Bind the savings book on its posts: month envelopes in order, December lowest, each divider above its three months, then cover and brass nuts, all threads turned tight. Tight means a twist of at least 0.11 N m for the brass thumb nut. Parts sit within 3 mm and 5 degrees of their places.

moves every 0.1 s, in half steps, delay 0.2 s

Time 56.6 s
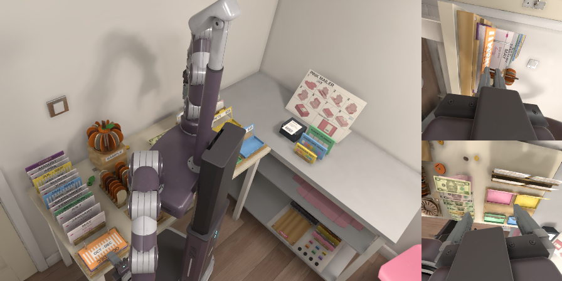C545 R509762596500600501544500590094e512651554 L438832414432521570486402516012e478750374

L423414558480486503500
L416414551474482505500
L414422540468478505500
L417434527464476503500
L422444521462478500500
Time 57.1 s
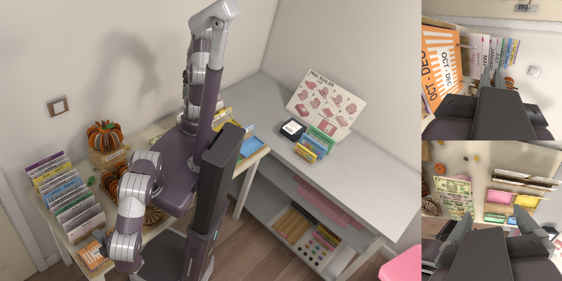C545 R509762596500600501544499590094e512651554 L419811428424532557485407533012e458724377

L428452519461478495500
L436460525460480488500
L445468533463484479500
L454478549469490471500
L464488564477494465500
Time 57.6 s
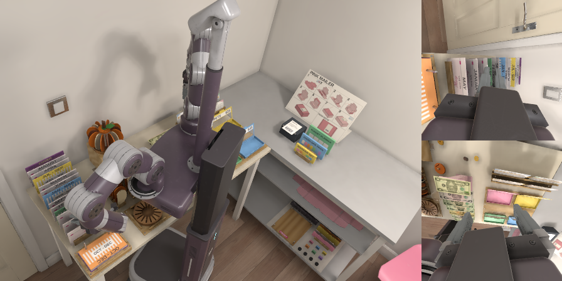C545 R508762596500600501544499590094e512651554 L400798434419553526470425559012e426701406

L475500571485498461500
L483510569489498457500
L491518563491498456500
L496522557492500455500
L497526551492502455500
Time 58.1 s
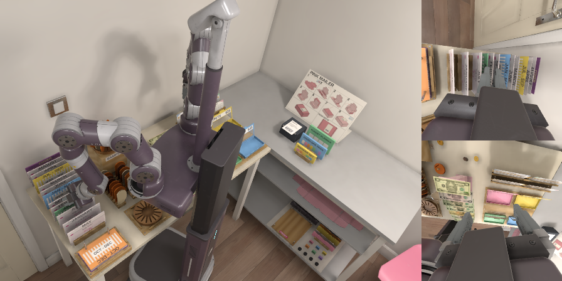C545 R508762597500600500544500590094e512651554 L392798450440579512447450569012e416684442

L496528547492502455500
L488530540492502455500
L480528533491502453500
L479522525491500463500
L480514516493500475500
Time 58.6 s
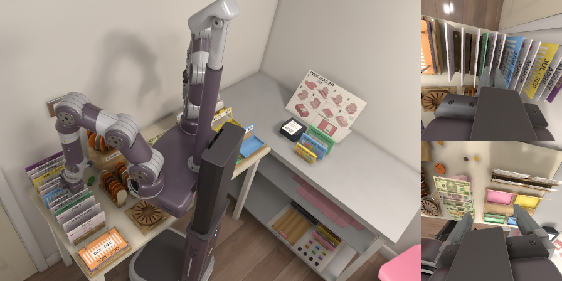C545 R508762597500600500544500590094e512651554 L389806465483598504432485572012e412682460

L486506508496500485500
hold
hold
hold
hold
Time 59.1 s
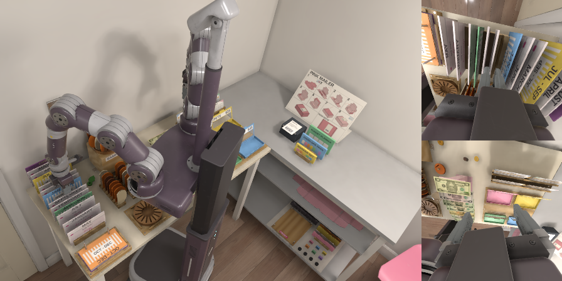C545 R508762597500600500544500590094e512651554 L385809469500600500431500572012e409686462

hold
hold
L502500496
hold
hold
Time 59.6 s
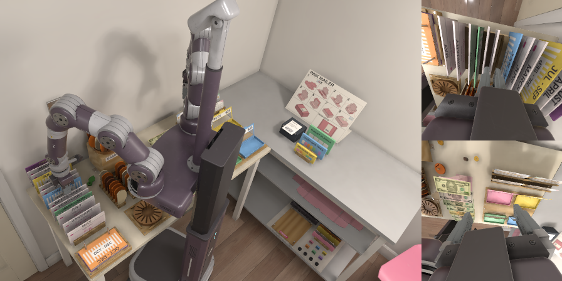C545 R508762597500600500544500590094e512651554 L385809469500600500431500572012e409686462

hold
L502516499
L502532499
L503534498
L502528499
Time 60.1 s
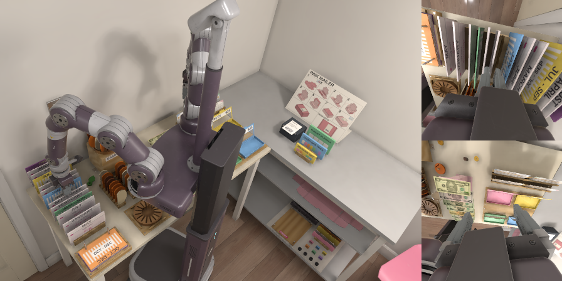C545 R508762597500600500544500590094e512651554 L385812469499600500431500572012e407690462

L502520499
L503510498500500500488
L503504498
L502504499
hold
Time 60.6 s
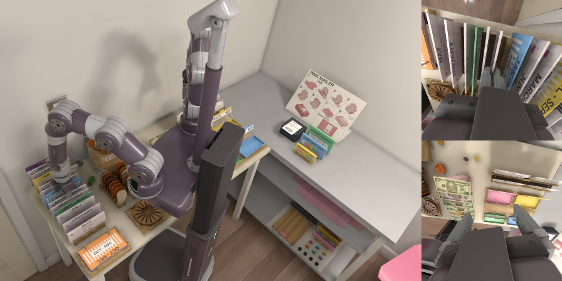C545 R508762597500600500544500590094e512651554 L385817468500600500431500572003e405694462

hold
L502486499
L502468499
L502446499
L503428498
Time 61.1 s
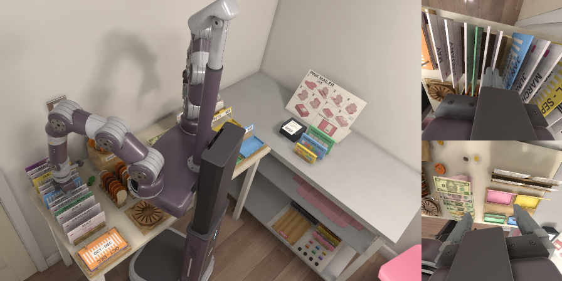C545 R508762597500600500544500590094e512651554 L385815469499600500431500572003e407691462

L503418498
L502418499501500502500
L497428500504500505500
L493440498503500510500
L495450497505500519500
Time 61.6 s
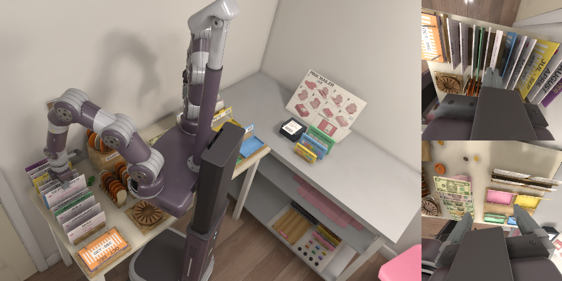C545 R508762597500600500544500590094e512651554 L385796469498600501431498572003e417675459

L498456494507500525500
L500460487506500531500
L501462482507500535500
L498468478507500535500
Re500502500 L498476471507500535500e518486481
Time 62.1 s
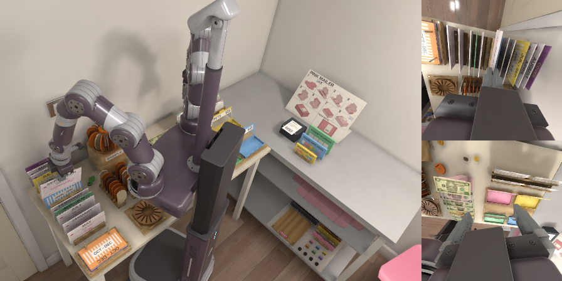C545 R508762597500600500544500590094e512651554 L384784467479598505433482572003e426666456

L497486464505498535500
L497492461503498536500
L501500456503498536500
L506504452504500538500
L512512447506500536500
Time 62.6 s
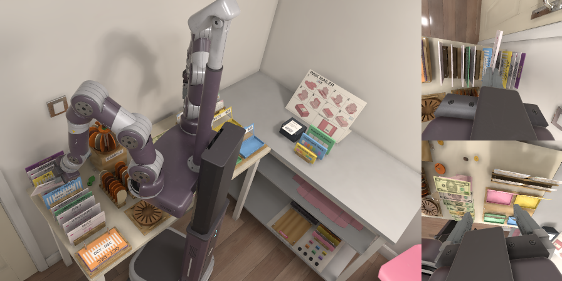C545 R508762597500600500544500590094e512651554 L383779458445583511445454570003e430664449

L517520444507500535500
L524530440510502535500
L531536440514502534500
L541542445521504529500
L546544456524508524500
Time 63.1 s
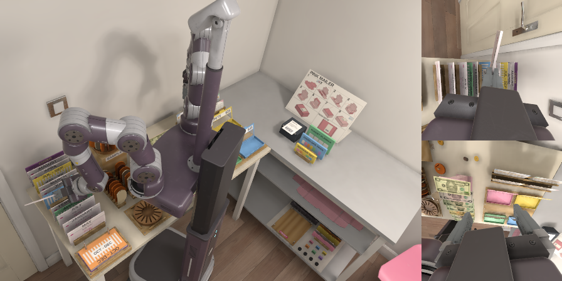C545 R508762597500600500544500590094e512651554 L387784445423562516462436567003e421680433

L554542468529512518500
L558538480531516511500
L561538487532518505500
L563540489531520501500
L566542486529522495500
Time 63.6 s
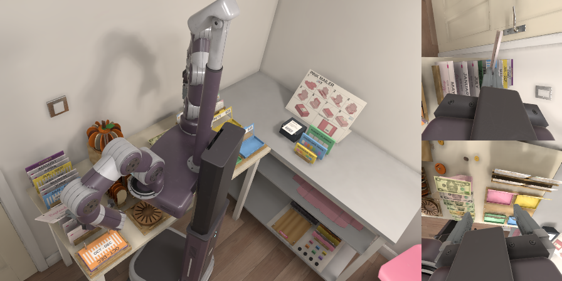C545 R508762596500600500544500590094e512651554 L402796434415537538484414548003e441713388

L569546481528522493500
L574550472527520492500
L577552462524520491500
L572554453519518492500
L566552448515514493500
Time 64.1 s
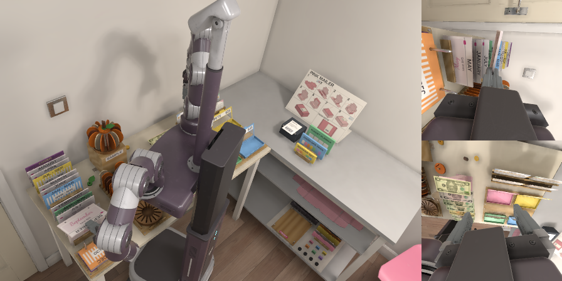C545 R508762596500600500544500590094e512651554 L421809428425525562488404524003e465730374

L550542450508508494500
L530530461505504496500
L513516477
hold
hold
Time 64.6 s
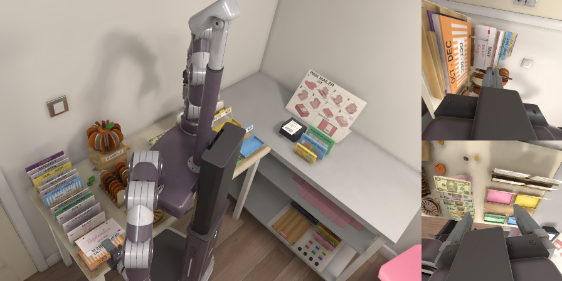C545 R509762596500600500544500590094e512651554 L435820417432519570487402514003e476740372

hold
hold
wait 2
L497498500
hold
hold
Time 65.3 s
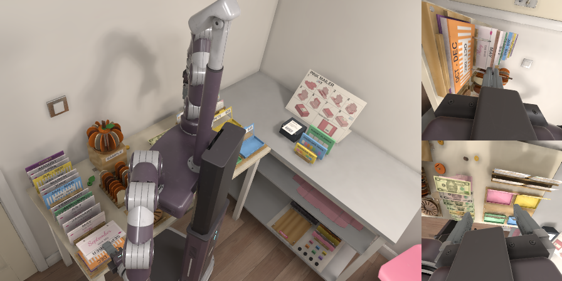C545 R509762596500600501544500590094e512651554 L435820416432520570486402515003e476740372

hold
L500502503
L500506503
L498510501
L498510501
L500510500
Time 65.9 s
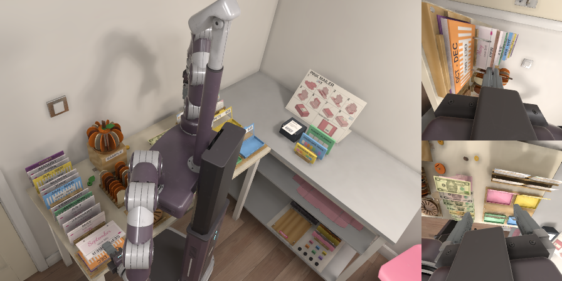C545 R509762596500600501544500590094e512651554 L435821416432520570487402515003e475741372

L500510500
L500510503
L500512503
L498512501
L498510501
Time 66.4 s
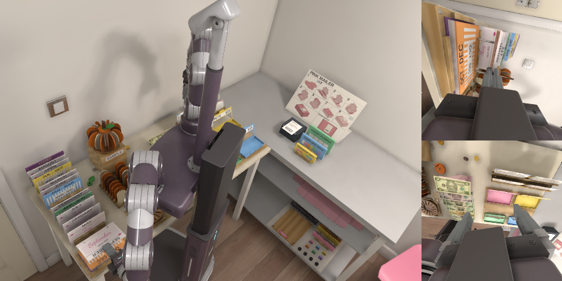C545 R509762596500600501544500590094e512651554 L435824416432520570487402515003e476744373

L500510500
L500510500
L500510503
L500510503
L500510500
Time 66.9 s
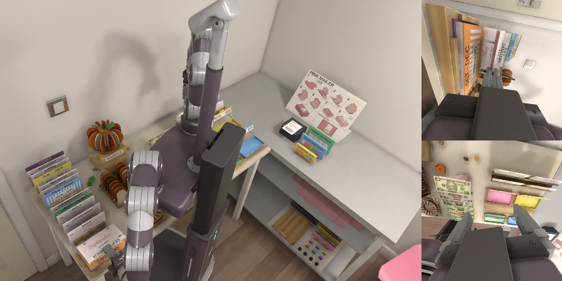C545 R509762596500600501544500590094e512651554 L435827416432520570487402515003e476748373

L498510501
L498510501
L498510501
L498510501
L498510501
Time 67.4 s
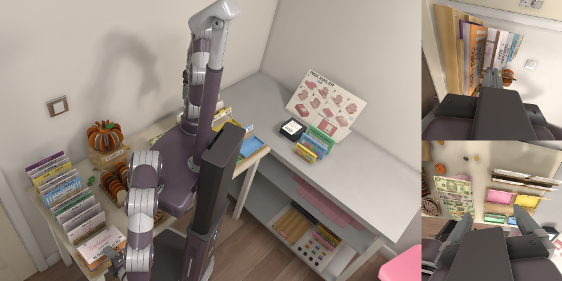C545 R509762596500600501544500590094e512651554 L435830416432520570487402515003e475750374

L501510502
L501510502
L498510501
L498510501
L498510501499500498510
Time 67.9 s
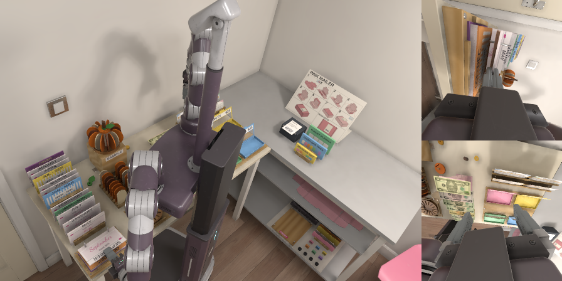C545 R509762596500600501544500590094e512651554 L435833416432520570487402515003e475754375

L498504501500500500509
L500500500
hold
hold
hold
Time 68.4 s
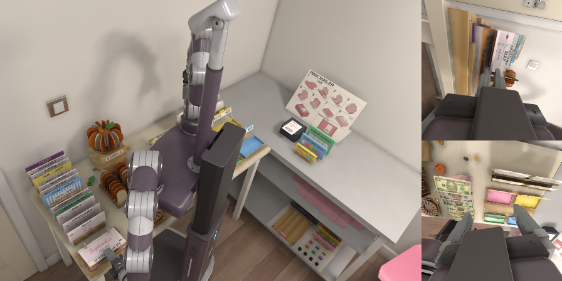C545 R509762596500600501544500590094e512651554 L435835416432520570487402515012e475755375

hold
hold
L500500503
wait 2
L508496494
L516494485
L521492481
L519490482499500498500
L498474501497500500500
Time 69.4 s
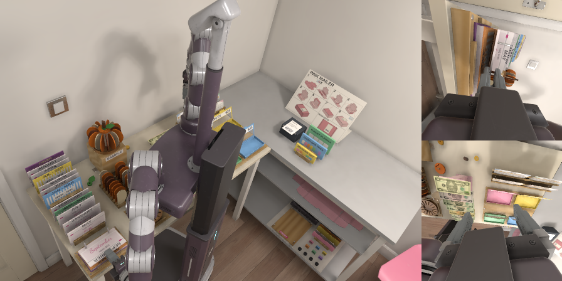C545 R509762596500600501544500590094e512651554 L437834414432520570487402515012e478754375

L473456527494498499500
L445436543488492502500
L423418551482488504500
L408412545474482505500
L402416534468476508500
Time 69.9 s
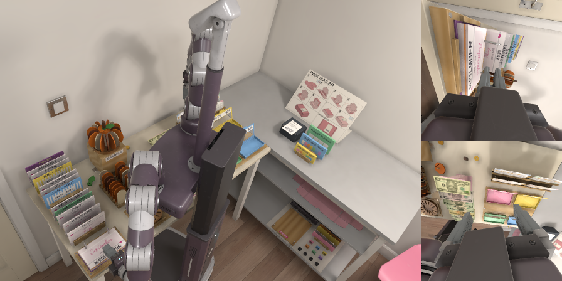C545 R509762596500600501544499590094e512651554 L431823419429525566486403521012e471738373

L405428524464474506500
L410436515460474504500
L414444514459476499500
L419450521459478494500
L423454541464482483500
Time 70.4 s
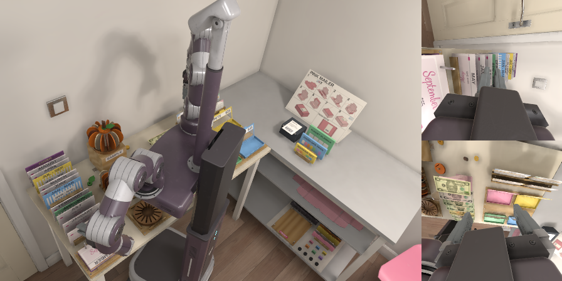C545 R508762596500600501544499590094e512651554 L405803426417540538482415549012e442712386

L424458562467486475500
L431464587476492470500
L440472608487498464500
L449484617495500458500
L456494619497502454500
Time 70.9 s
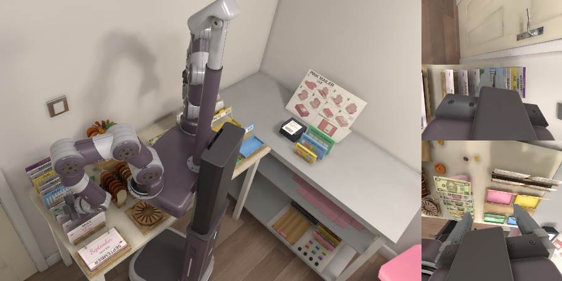C545 R508762597500600501544499590094e512651554 L384792443425565515459438567012e417684436

L464500615497504454500
L467504610498504453500
L467508597496502452500
L466510586492502455500
L458512582491502456500
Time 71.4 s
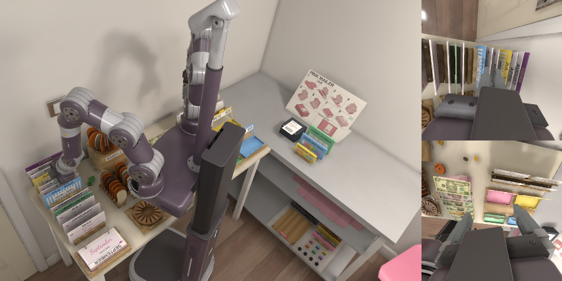C545 R508762597500600501544500590094e512651554 L373792475460591512438463570012e418675462

L446512583486502457500
L447506568487502464500
L454502544490502475500
L472500522496500488500
L492500503500500497500
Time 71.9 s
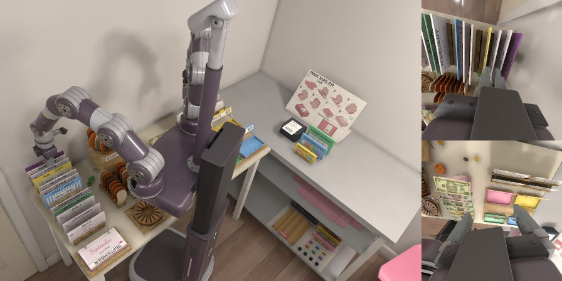C545 R508762597500600500544500590094e512651554 L360794496496600501431496572012e407692474

hold
L502498496
L500500497500500500500
L498512497
L498528494
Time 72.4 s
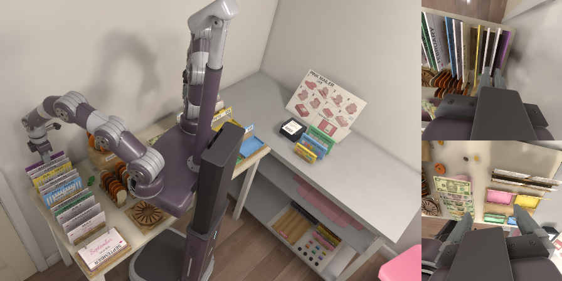C545 R509762597500600500544500590094e512651554 L358794498500600500431499573012e406694474

L501536494
L502532496
L503522498
L502512499501500502488
L502506499
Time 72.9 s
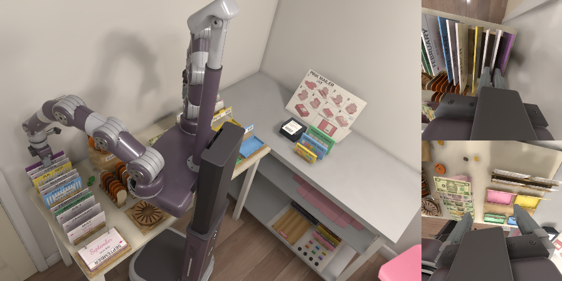C545 R508762597500600500544500590094e512651554 L357802497500600500431500573012e404699475

L502504499
hold
hold
L502486499
L500466497
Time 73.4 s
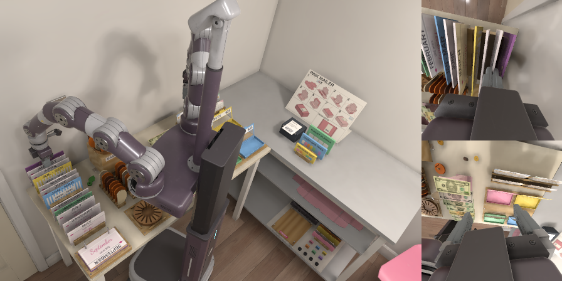C545 R508762597500600500544500590094e512651554 L357803497500600500431500573003e404700475

L502440496501500502500
L505424496504500505500
L508416494509500508500
L510414490511500511500
L509428485512500516500
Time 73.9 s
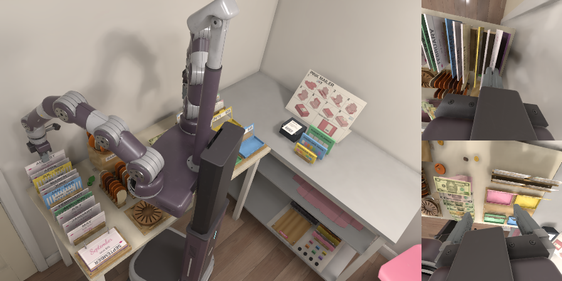C545 R508762597500600500544500590094e512651554 L357790497497600503431496572003e409687472

L508446481511500520500
L515458470507498525500
L523466459505498529500
Re500502500 L530470451506498533500e549442469
L537474443506498536500
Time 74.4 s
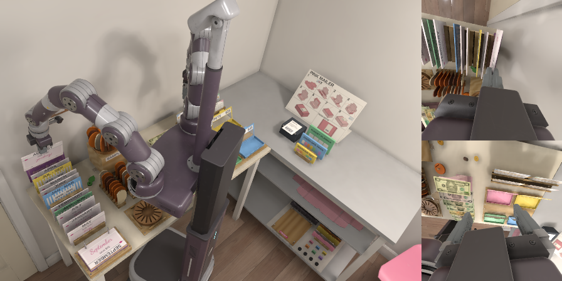C545 R508762597500600500544500590094e512651554 L360774492477597512434476571003e422669464

L538482439506498536500
Re499500498 L537492437506498536500e545486464
L535500431507500538500
L537510427507498538500
L539520423507498538500
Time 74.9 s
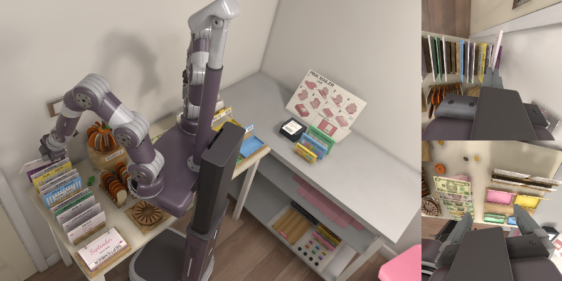C545 R508762597500600500544500590094e512652554 L370770476446582517446450568003e434662455

L541530419507498538500
L544538420509500534500
L548544422509500531500
L550550425512502528500
L554554429517504525500
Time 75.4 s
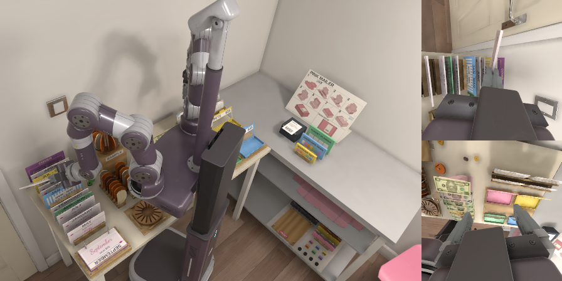C545 R508762597500600500544500590094e512651554 L382777455422558523466430563003e423678438

L562556440522508518500
L570558450527512512500
L574556462531516506500
L579554471532518502500
L580554472530522496500
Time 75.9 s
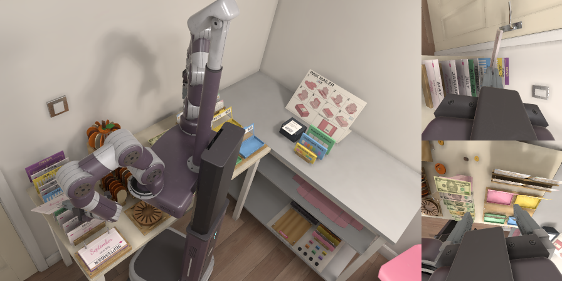C545 R508762596500600500544500590094e512651554 L398793439416537539484413548003e436710394

L582556471529522492500
L583558463525522490500
L579558455523520490500
L575560446518516491500
L568558441512512493500
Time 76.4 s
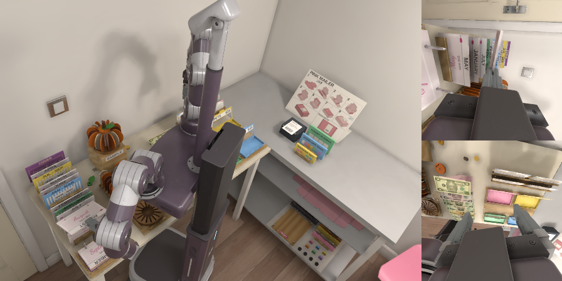C545 R509762596500600500544500590094e512651554 L421807430426524563489404524003e465729376

L552546446508508494500
L532534457505506496500
L514518476
hold
hold
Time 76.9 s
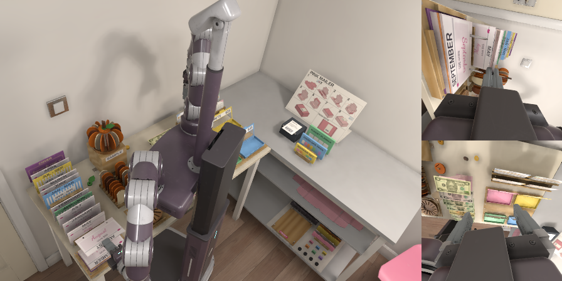C545 R509762596500600500544500590094e512651554 L436819417432519571487402514003e476740373

hold
L499500498
hold
L499502498
L497506500
L498510501
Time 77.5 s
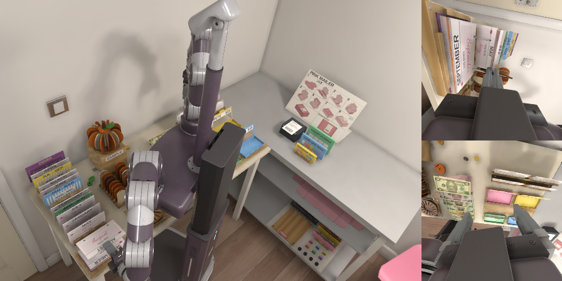C545 R509762596500600501544500590094e512651554 L436820416432520571486402515003e476740373

L498510501
L498510501
L498510501
L500510503
L500510503
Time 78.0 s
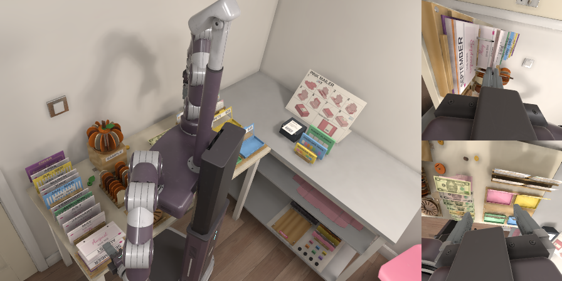C545 R509762596500600501544500590094e512651554 L435823416432520571486402515003e475743373

L500510500
L500512500
L498512501
L498510501
L500510503
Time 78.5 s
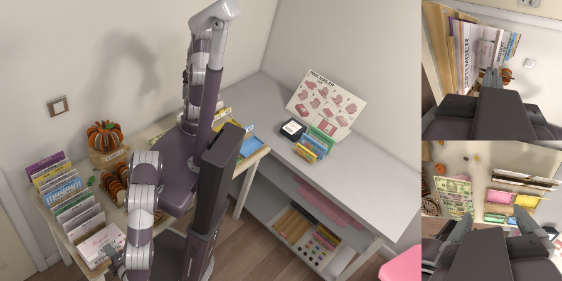C545 R509762596500600500544500590094e512651554 L435826416432520571486402515003e475746374

L500510503
L498510501
L498510501
L500510500
L500510500
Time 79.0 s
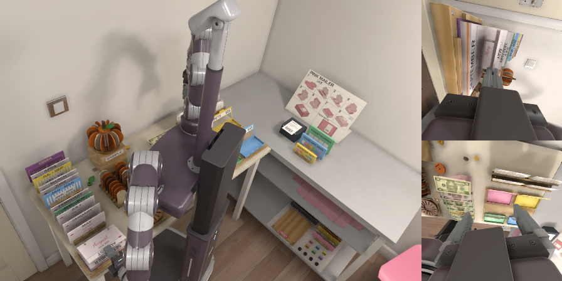C545 R509762596500600500544500590094e512651554 L435829416432520571486402515003e475749375

L498510501
L500510503
L498510501
L498510501
L500510503500500500510
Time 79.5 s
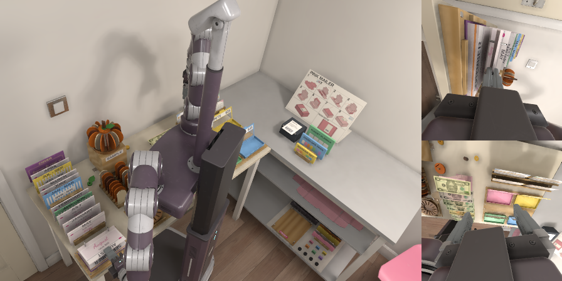C545 R509762596500600501544500590094e512651554 L435832416432520571486402515003e475752375

L500506500500500500509
L500502500
hold
hold
hold
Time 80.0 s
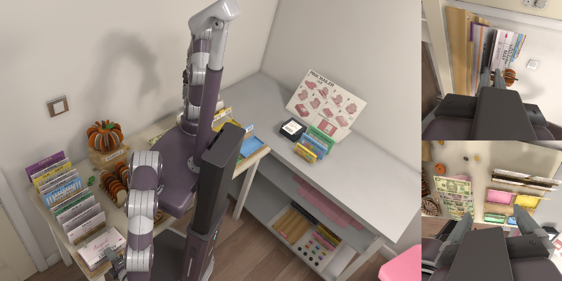C545 R509762596500600501544500590094e512651554 L435834416432520571487402515012e475754376

hold
L508496494
L516494485
L519494479
L518490484497500500500
L501472504497498500500
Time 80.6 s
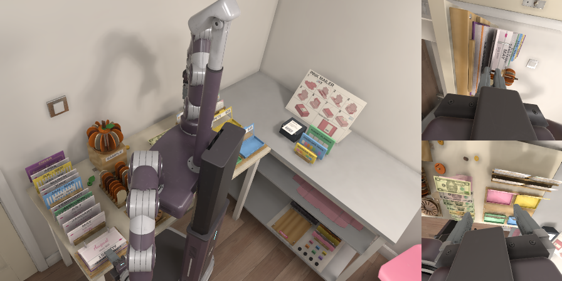C545 R509762596500600501544500590094e512651554 L438833413432520571486402515012e478753375

L478452530496498498500
L451430554489494499500
L431412565483490501500
L417406563474484503500
L409410552467478506500
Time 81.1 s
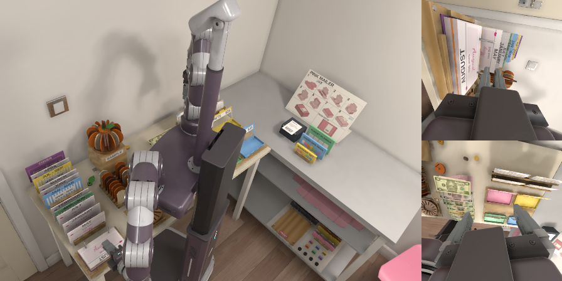C545 R509762596500600501544499590094e512651554 L430818422429527565485404523012e472735374

L413424538461476503500
L420440525459476499500
L430452517458476495500
L440464517457478488500
L451478526461484477500
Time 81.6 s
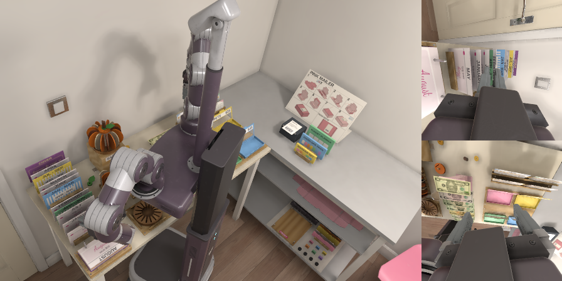C545 R508762596500600501544499590094e512651554 L407799432419546536476418552012e444708390

L463490537465488469500
L476502547472492461500
L488514553480496455500
L498526552486498453500
L504534548490498452500
